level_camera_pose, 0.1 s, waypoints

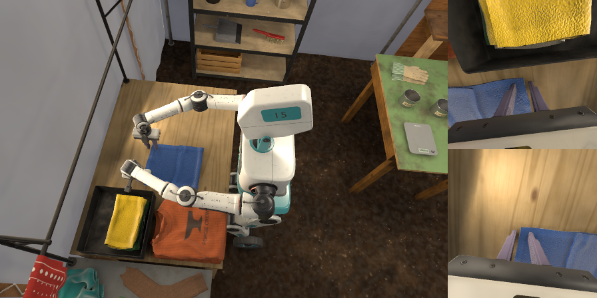R -313 1489 762, 6 100 -1, 99 -6 -8, 32. L -330 1488 562, 7 99 15, -100 6 8, 35. Base. Camera 2304, 5 89 45, 100 -6 0
R422872441506600499599494492032 L417872391507599515400506508035 B500500500

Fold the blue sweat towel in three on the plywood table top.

R422873441506600499599494492029 L417872391508599515401507508032
